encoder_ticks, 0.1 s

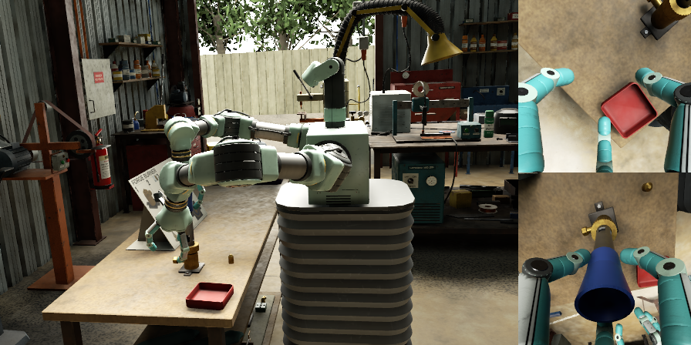R joints 101 5 -90 81 -116 113 86, 499 49 219, -1 0 -100, -69 72 0, 41, tips 0 -27 147, 25 15 147, -25 15 147. L joints 121 61 -129 118 -98 57 -66, 480 264 164, 27 -32 -91, -24 -94 26, 80, tips 0 48 147, 41 -24 147, -41 -24 146. Torso joints 405. Base. Camera 22 1475 653, 16 -96 -22, -99 -15 -5
3199,2101,1021,2966,727,3332,3023,41,0,-27,147,25,15,147,-25,15,147,3430,2746,577,3391,935,2694,1297,80,0,48,147,41,-24,147,-41,-24,146,405,0,0,2048

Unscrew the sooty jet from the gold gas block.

3163,2104,1012,2981,709,3303,3048,21,0,-18,147,18,10,146,-18,10,146,3431,2748,577,3392,935,2694,1297,80,0,48,147,41,-24,147,-42,-24,146,405,0,0,2048
